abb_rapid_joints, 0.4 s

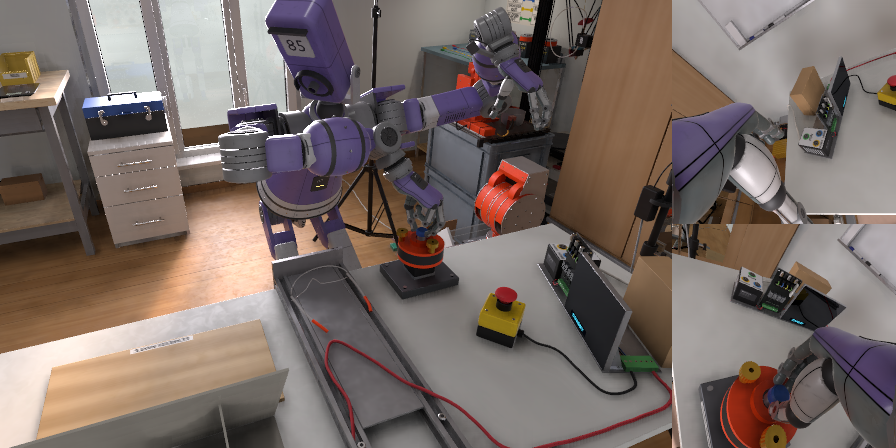R joints 141 22 -93 119 71 -67 65, 450 81 143, 0 0 -100, 78 62 0, 19, tips 15 29 124, 24 63 125, 6 63 125, -10 43 56. L joints 151 82 -60 119 89 -116 51, 380 372 335, 0 0 -100, -94 -34 0, 96, tips 15 12 123, 21 -106 124, 4 -106 125, -13 -107 122. Torso joints 295. Base. Camera 1212 -469 688, -79 35 -50, 41 91 -1
T_ROB_R: MoveAbsJ [140.5,22.5,-93.4,118.8,71.1,-66.8,65.1], vmax, fine, tool0;
T_ROB_R: g_MoveTo 18.9;
T_ROB_R: Set_thumb [15.2,29.0,124.2];
T_ROB_R: Set_index [23.6,63.0,125.2];
T_ROB_R: Set_middle [6.1,62.8,125.3];
T_ROB_R: Set_ring [-10.0,42.7,55.8];
T_ROB_L: MoveAbsJ [150.7,81.7,-60.0,119.1,89.2,-115.8,50.8], vmax, fine, tool0;
T_ROB_L: g_MoveTo 96.0;
T_ROB_L: Set_thumb [15.1,12.0,123.1];
T_ROB_L: Set_index [21.1,-105.7,124.2];
T_ROB_L: Set_middle [4.0,-106.2,125.3];
T_ROB_L: Set_ring [-12.5,-106.9,121.6];
Set_torso [294.9];
Set_base [0.0,0.0,0.0];

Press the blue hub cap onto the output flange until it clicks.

T_ROB_R: MoveAbsJ [139.7,22.4,-93.9,119.0,69.9,-66.5,65.5], vmax, fine, tool0;
T_ROB_R: g_MoveTo 4.0;
T_ROB_R: Set_thumb [16.0,39.6,121.3];
T_ROB_R: Set_index [22.7,57.5,123.6];
T_ROB_R: Set_middle [5.8,57.3,123.2];
T_ROB_R: Set_ring [-9.9,42.6,56.0];
Set_base [-0.1,0.2,0.0];
